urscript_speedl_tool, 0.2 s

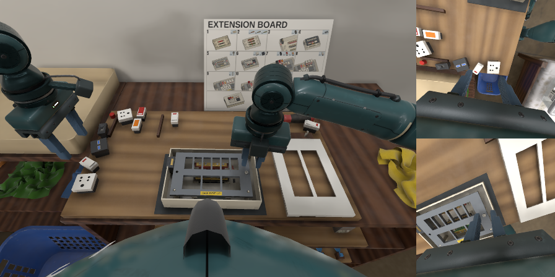R 104 404 281, 0 100 0, 98 0 -18, 23. L -298 341 289, 0 100 -1, -10 0 -99, 58. Base. Head 0 49. Camera 505, 0 75 66, 100 0 0

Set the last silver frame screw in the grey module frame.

speedl(in_tool([0.053, 0.033, -0.007, 0.00, 0.00, -1.13]), a=5) # right
rq_move(203) # right
speedl(in_tool([0.000, 0.000, 0.000, 0.00, 0.00, 0.00]), a=5) # left
rq_move(120) # left
set_base([0.000, 0.000, 0.00])
set_head([0.00, 0.00])
